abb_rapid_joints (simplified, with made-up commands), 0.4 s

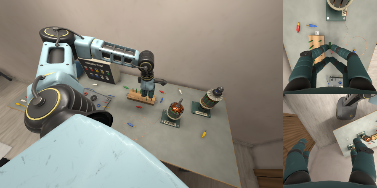R joints 24 143 4 93 -34 115 96, 273 -387 589, 0 0 -100, 0 100 0, 112, tips 19 -66 131, 19 66 131, -19 66 131, -19 -66 131. L joints 102 72 -115 125 -94 70 -103, 392 251 168, 5 -10 -99, -91 -42 0, 2, tips 19 9 131, 19 -10 131, -19 -6 130, -19 6 130. Torso joints 781. Base. Head 42 54. Camera 106 49 652, 43 39 -81, 67 -74 0
T_ROB_R: MoveAbsJ [24.4,143.2,4.4,92.8,-34.2,114.7,95.6], v10, fine, tool0;
T_ROB_R: g_MoveTo 111.7;
T_ROB_R: Set_thumb [18.6,-65.8,131.2];
T_ROB_R: Set_index [18.6,65.7,131.2];
T_ROB_R: Set_middle [-18.6,65.7,131.2];
T_ROB_R: Set_ring [-18.6,-65.7,131.2];
T_ROB_L: MoveAbsJ [101.8,72.4,-115.0,125.1,-93.9,70.5,-102.9], v10, fine, tool0;
T_ROB_L: g_MoveTo 2.1;
T_ROB_L: Set_thumb [18.6,8.5,130.7];
T_ROB_L: Set_index [18.6,-9.7,130.8];
T_ROB_L: Set_middle [-18.6,-5.8,130.1];
T_ROB_L: Set_ring [-18.6,5.9,130.3];
Set_torso [781.0];
Set_base [0.0,0.0,0.0];
Set_head [42.1,54.0];

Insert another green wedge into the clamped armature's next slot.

T_ROB_R: MoveAbsJ [24.2,143.4,4.6,92.1,-34.1,115.1,95.4], v10, fine, tool0;
T_ROB_L: MoveAbsJ [106.6,55.4,-109.0,122.4,-84.3,74.8,-90.2], v300, fine, tool0;
T_ROB_L: g_MoveTo 0.0;
T_ROB_L: Set_thumb [18.6,1.5,128.0];
T_ROB_L: Set_index [18.6,1.4,126.4];
T_ROB_L: Set_middle [-18.6,1.6,126.6];
T_ROB_L: Set_ring [-18.6,-3.1,126.2];
Set_torso [778.3];
Set_base [-0.1,-0.1,0.0];
Set_head [42.0,54.0];
